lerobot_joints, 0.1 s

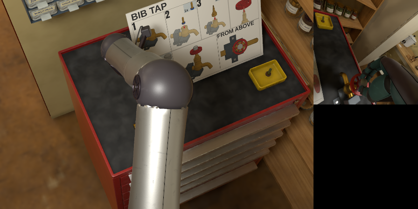R joints 15 57 19 81 133 -76 -29, 538 -124 153, 1 0 -100, -60 -80 0, 13, tips 14 31 124, 24 58 125, 7 59 125, -10 43 56, -22 41 51. Torso joints 963. Base. Camera 1 29 1300, 42 -11 -90, -19 -98 4
{"j1.pos": 14.7, "j2.pos": 57.3, "j3.pos": 18.8, "j4.pos": 80.9, "j5.pos": 133.3, "j6.pos": -75.9, "j7.pos": -28.7, "grip.pos": 14, "thumb_x.pos": 14.2, "thumb_y.pos": 30.5, "thumb_z.pos": 124.0, "index_x.pos": 24.1, "index_y.pos": 58.5, "index_z.pos": 124.6, "middle_x.pos": 6.6, "middle_y.pos": 58.8, "middle_z.pos": 125.1, "ring_x.pos": -10.0, "ring_y.pos": 42.6, "ring_z.pos": 55.9, "little_x.pos": -21.7, "little_y.pos": 41.5, "little_z.pos": 50.9, "t1.pos": 963.3, "forward.pos": 0.0, "left.pos": 0.0, "turn_left.pos": 0.0}

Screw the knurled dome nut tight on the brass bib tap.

{"j1.pos": 16.3, "j2.pos": 62.4, "j3.pos": 18.6, "j4.pos": 69.5, "j5.pos": 146.4, "j6.pos": -86.8, "j7.pos": -16.2, "grip.pos": 0, "thumb_x.pos": 17.3, "thumb_y.pos": 49.7, "thumb_z.pos": 117.7, "index_x.pos": 22.1, "index_y.pos": 49.9, "index_z.pos": 121.3, "middle_x.pos": 5.6, "middle_y.pos": 49.2, "middle_z.pos": 120.1, "ring_x.pos": -10.1, "ring_y.pos": 42.9, "ring_z.pos": 55.7, "little_x.pos": -21.3, "little_y.pos": 41.5, "little_z.pos": 50.9, "t1.pos": 963.5, "forward.pos": -0.3, "left.pos": 0.2, "turn_left.pos": 0.0}
